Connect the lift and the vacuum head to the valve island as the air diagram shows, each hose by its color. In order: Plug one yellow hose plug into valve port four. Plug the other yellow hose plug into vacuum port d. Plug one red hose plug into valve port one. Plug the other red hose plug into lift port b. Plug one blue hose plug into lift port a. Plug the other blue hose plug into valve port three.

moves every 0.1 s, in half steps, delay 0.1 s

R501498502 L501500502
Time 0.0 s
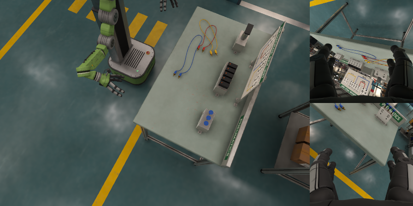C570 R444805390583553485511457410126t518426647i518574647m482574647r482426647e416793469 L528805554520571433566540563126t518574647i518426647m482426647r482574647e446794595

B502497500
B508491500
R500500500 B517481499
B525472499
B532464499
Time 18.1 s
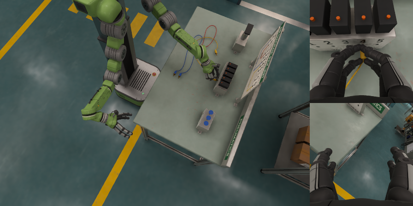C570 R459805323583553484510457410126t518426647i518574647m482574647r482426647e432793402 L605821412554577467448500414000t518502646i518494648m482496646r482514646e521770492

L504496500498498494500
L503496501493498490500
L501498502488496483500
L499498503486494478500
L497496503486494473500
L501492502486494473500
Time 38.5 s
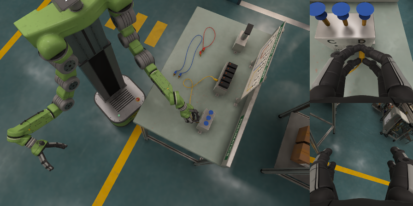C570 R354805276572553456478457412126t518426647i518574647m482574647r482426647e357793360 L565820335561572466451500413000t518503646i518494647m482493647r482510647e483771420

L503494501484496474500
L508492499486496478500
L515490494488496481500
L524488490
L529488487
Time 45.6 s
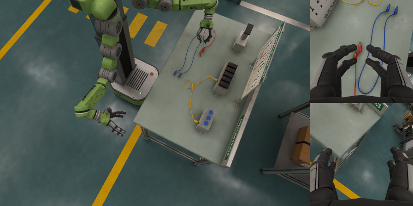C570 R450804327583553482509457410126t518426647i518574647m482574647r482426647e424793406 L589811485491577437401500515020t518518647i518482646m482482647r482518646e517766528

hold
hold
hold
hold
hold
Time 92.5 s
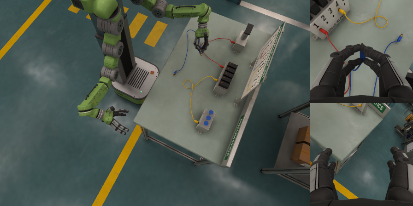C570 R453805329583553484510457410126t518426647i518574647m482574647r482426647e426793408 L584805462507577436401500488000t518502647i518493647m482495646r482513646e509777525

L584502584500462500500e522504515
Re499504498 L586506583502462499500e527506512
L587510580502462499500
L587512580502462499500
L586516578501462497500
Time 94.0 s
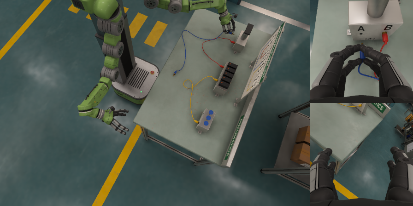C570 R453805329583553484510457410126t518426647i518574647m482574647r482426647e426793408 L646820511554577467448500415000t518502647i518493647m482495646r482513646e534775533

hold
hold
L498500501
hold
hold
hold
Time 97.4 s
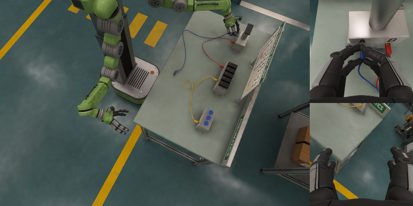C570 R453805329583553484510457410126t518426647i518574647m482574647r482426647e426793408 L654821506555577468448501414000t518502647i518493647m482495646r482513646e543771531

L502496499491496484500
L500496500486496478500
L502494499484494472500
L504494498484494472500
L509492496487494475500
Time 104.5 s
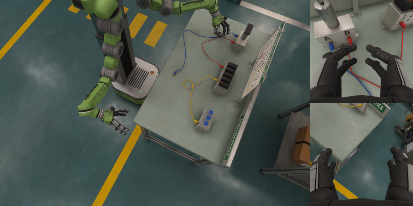C570 R453805329583553484510457410126t518426647i518574647m482574647r482426647e426793408 L625810494548567444423502436020t518518647i518482647m482482647r482518647e519781532

Re500498500 L400482445513542510500e480496489
L400486445509542507500
L402488444509542505500
L401490442507542506500
L400492441506540504500
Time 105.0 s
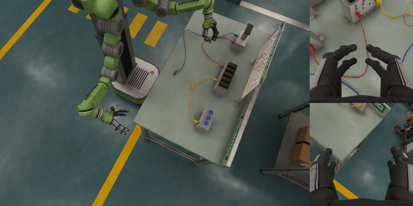C570 R453805329583553484510457410126t518426647i518574647m482574647r482426647e426793408 L599806479522576439405502468020t518518647i518482647m482482647r482518647e512780529

L401496442503542503500
L400498441502544504500
L400500441501546502500
L403504442499546503500
L406510443497548503500
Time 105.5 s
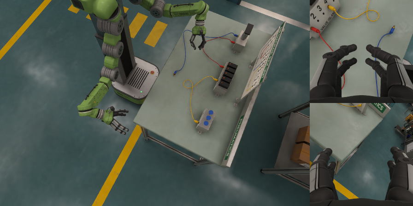C570 R453805329583553484510457410126t518426647i518574647m482574647r482426647e426793408 L572805463498579439400501506020t518518647i518482647m482482647r482518647e505779527

L407516442497548503500
L419520448499544503500
Re500498500 L433520455498534501500e500510485
L452518469498522501500
L467514479498512501500
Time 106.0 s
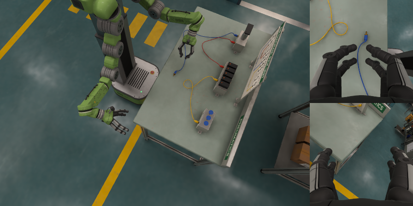C570 R453805329583553484510457410126t518426647i518574647m482574647r482426647e426793408 L550809448474578444410500543020t518518647i518482647m482482647r482518647e503779523

L483508492
L493502499500502500500
hold
hold
L497506497
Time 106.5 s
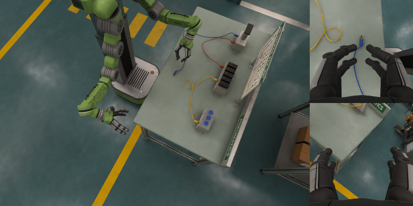C570 R453805329583553484510457410126t518426647i518574647m482574647r482426647e426793408 L546812445470578445412500548020t518518647i518482647m482482647r482518647e502780522

L493514490
L487524480
L483534470498500501500
L478546464
L477550462498498501500
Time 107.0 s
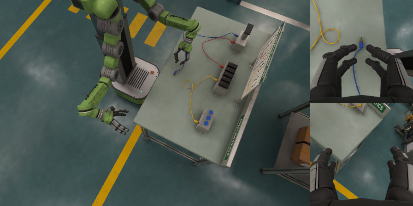C570 R453805329583553484510457410126t518426647i518574647m482574647r482426647e426793408 L543817441470578445412500548020t518518647i518482647m482482647r482518647e502782521

L479548466
L484544472
L488534483
L492526491
L496516495
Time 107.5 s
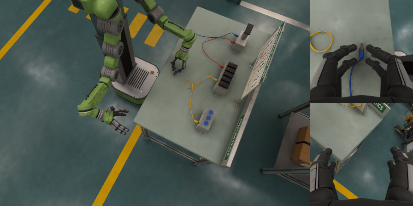C570 R453805329583553484510457410126t518426647i518574647m482574647r482426647e426793408 L539829432470578445412500547020t518518647i518482647m482482647r482518647e501786519

L497508499
hold
hold
L499502503t500495500i500505500m500505500r500495500
hold
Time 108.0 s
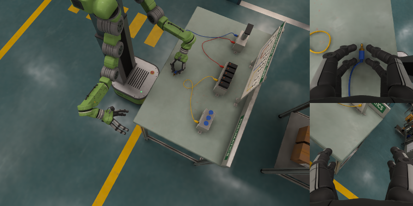C570 R453805329583553484510457410126t518426647i518574647m482574647r482426647e426793408 L538831431470577444412500547019t518518647i518482647m482482647r482518647e501787519

Lt500495500i500505500m500505500r500495500
Lt500495500i500505500m500505500r500495500
Lt500495500i500505500m500505500r500495500
Lt500495500i500505500m500505500r500495500
Lt500495500i500505500m500506500r500497500
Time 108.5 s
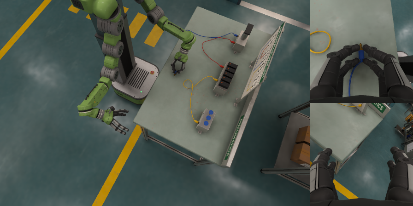C570 R453805329583553484510457410126t518426647i518574647m482574647r482426647e426793408 L538831431470577444412500547003t518509647i518490647m482488647r482512647e501787519

Lt500495500i500505500m500506500r500500499
Lt500495500i500506500m500504499r500500499
L497504503t500494500i500507499m500502499
Lt500496499i500506498m500503498
Lt500488494i500518491m500518493r500484494
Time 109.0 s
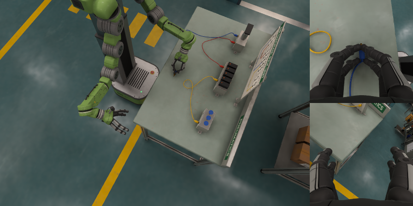C570 R453805329583553484510457410126t518426647i518574647m482574647r482426647e426793408 L538831431470577444412500547000t518505648i518493649m482490647r482513647e501787519

Lt500475484i500535477m500535479r500466481
Lt500465473i500548458m500547462r500453464
Lt500463471i500551453m500548457r500451459
Lt500464471
hold
Lt500465472
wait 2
L500500504
L500496504
L501486506
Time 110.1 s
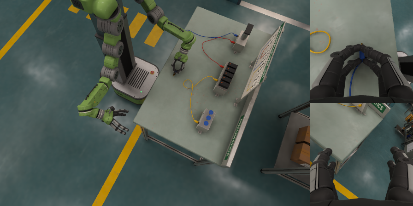C570 R453805329583553484510457410126t518426647i518574647m482574647r482426647e426793408 L538831431470577444412500547000t518502646i518493648m482494646r482511646e501787519

L503472507
L504460509
L505454511
L505458511
L504466509
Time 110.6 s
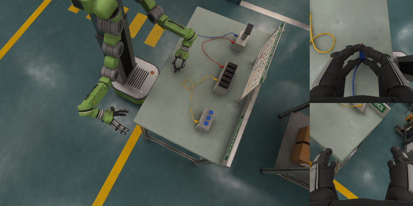C570 R453805329583553484510457410126t518426647i518574647m482574647r482426647e426793408 L539824432470577444412500547000t518502646i518493648m482494646r482511646e501784519

L501478508
hold
L499496503
hold
hold
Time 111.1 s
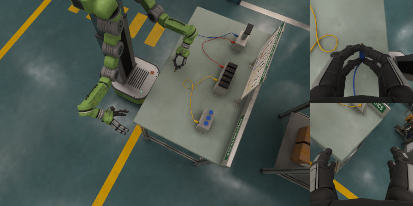C570 R453805329583553484510457410126t518426647i518574647m482574647r482426647e426793408 L540819434470577444412500547000t518502646i518493648m482494646r482511646e502783520

hold
L507494501500494500500
L515488500500488500500
L526482500500476500500
L536480498500466500500
L547482497498454501500
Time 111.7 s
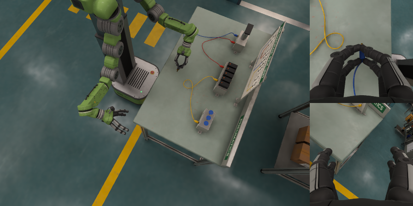C570 R453805329583553484510457410126t518426647i518574647m482574647r482426647e426793408 L544816433477578441407500536000t518502646i518493648m482494646r482511646e502783520

L558482497498446501500
L566488496500442500500
L569494494499442498500
Re500498500 L574500494499442498500e503510492
L576504494499442498500
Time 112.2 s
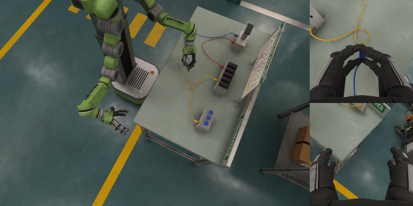C570 R453805329583553484510457410126t518426647i518574647m482574647r482426647e426793408 L561814431507577437401499487000t518502646i518493648m482494646r482511646e501783521

L579508492499440498500
L579512490499440498500
L579514490499440498500
L578512488499442498500
L575514487501446497500
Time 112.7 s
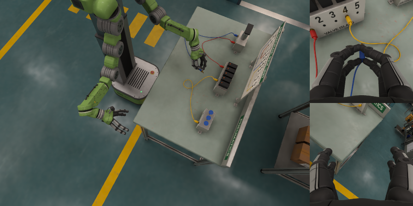C570 R453805329583553484510457410126t518426647i518574647m482574647r482426647e426793408 L583817429538577449421499439000t518502646i518493648m482494646r482511646e505783515

L570514485501450497500
L561512485499460498500
L549508488499472498500
L534506492500484500500
L520502496
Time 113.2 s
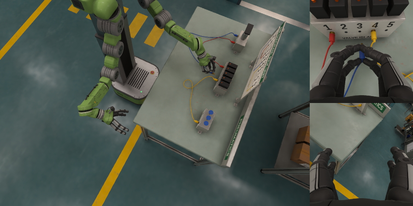C570 R453805328583553484510457410126t518426647i518574647m482574647r482426647e426793408 L600820425554577466448500415000t518502646i518493648m482494646r482511646e514779504

L508500499
L501500502
hold
hold
L504498500500498500500
L507498497
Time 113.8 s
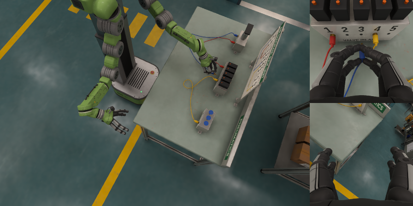C570 R453805329583553484510457410126t518426647i518574647m482574647r482426647e426793408 L602821424555577467449500414000t518502646i518493648m482494646r482511646e516778502

L513498494499498498500
L518498492
L522496491
L521498493
L517498495
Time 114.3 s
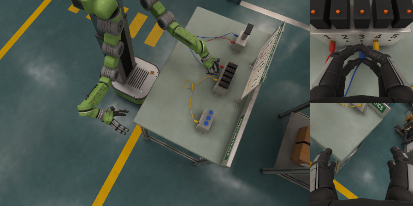C570 R453805329583553484510457410126t518426647i518574647m482574647r482426647e426793408 L607821422555577468450500413000t518502646i518493648m482494646r482511646e519776499

L514498496
L510498498
L506496499
L506496499
hold
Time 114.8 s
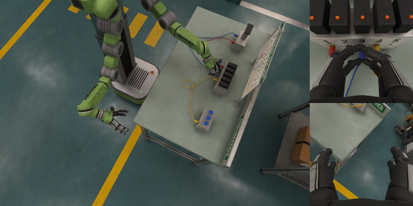C570 R452805329583553484510457410126t518426647i518574647m482574647r482426647e426793408 L609821421555577468450500414000t518502646i518493648m482494646r482511646e521775497

L504498500499498498500
hold
L504498500499500498500
hold
L504496500
hold
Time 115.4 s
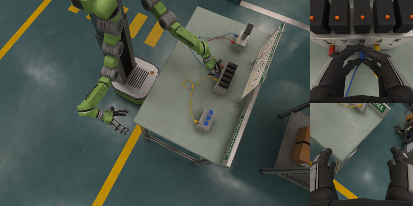C570 R453805329583553484510457410126t518426647i518574647m482574647r482426647e426793408 L609821421555577468450500413000t518502646i518493648m482494646r482511646e521775497

L504496500498498494500
L503496501493498490500
L503496501491498484500
L503496501486496478500
L503496501484494472500
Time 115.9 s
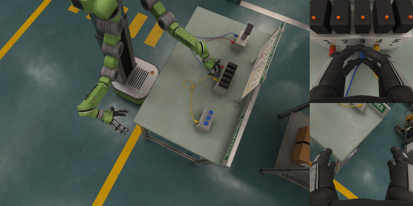C570 R453805329583553484510457410126t518426647i518574647m482574647r482426647e426793408 L609821421560573467451501413000t518502646i518493648m482494646r482511646e519777498

L501496502484494472500
L508492499487496475500
L515490494489498481500
L522488491493498488500
L529488487
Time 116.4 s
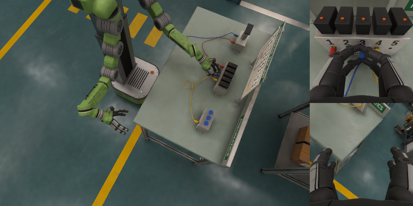C570 R452805329583553484510457410126t518426647i518574647m482574647r482426647e426793408 L609821421574556462454501411000t518502646i518493648m482494646r482512646e513784503

L533488486
L528492490
hold
hold
L523492492
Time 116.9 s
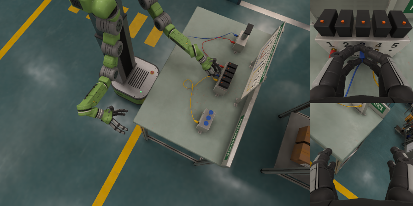C570 R452805329583553484510457410126t518426647i518574647m482574647r482426647e426793408 L610820420574555462454501411000t518502646i518493648m482494646r482512646e514783501

L517492495
L510494498
L504496500
L500496504
L496496506
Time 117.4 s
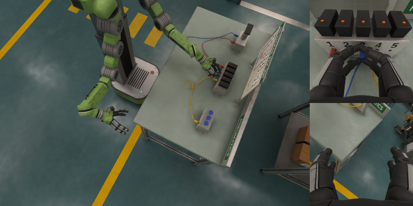C570 R453805329583553484510457410126t518426647i518574647m482574647r482426647e426793408 L610820420575554462454501411000t518502646i518493648m482494646r482512646e513784502

Lr500450458
hold
hold
Lt500470476i500546460m500543463r500454464
Lt500492491i500523483m500520485r500476485
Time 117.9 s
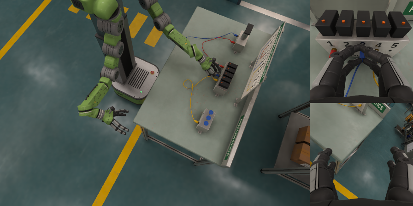C570 R453805328583553484510457410126t518426647i518574647m482574647r482426647e426793408 L610820420575553462454501411000t518502646i518493648m482494646r482512647e512785503

Lt500520500i500488498m500486499r500509499
L497498503t500527501i500473500m500473500r500521500
Lt500526502m500470501r500525501
Lm500479501r500518501
Lm500493500r500512500
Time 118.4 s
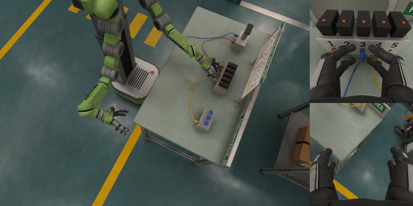C570 R453805329583553484510457410126t518426647i518574647m482574647r482426647e426793408 L610820421576553462455501411036t518527646i518475647m482473646r482526646e512785503

Lr500509500
L496496502m500502500
L493492503r500508500
L485482506501500502500r500508501
L475468513503500507500
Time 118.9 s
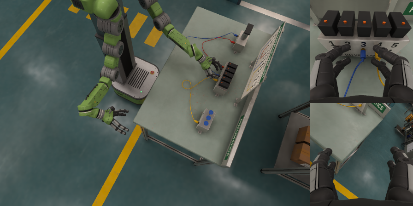C570 R453805329583553484510458410126t518426647i518574647m482574647r482426647e426793408 L610819421576553462455501411049t518533646i518468647m482466646r482533646e512785504

L462450518506500515500
L453432527509500522500r500498500
L448426531513500525500r500495500
L450428530513500525500r500494500
L458440524511500519500
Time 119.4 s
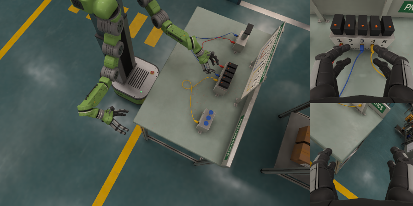C570 R452805329583553484510457410126t518426647i518574647m482574647r482426647e426793408 L599806426568565466455500411050t518533646i518467647m482467646r482537647e509781506

L469456518
L481476511502500506500
L492490506
L498496505
hold
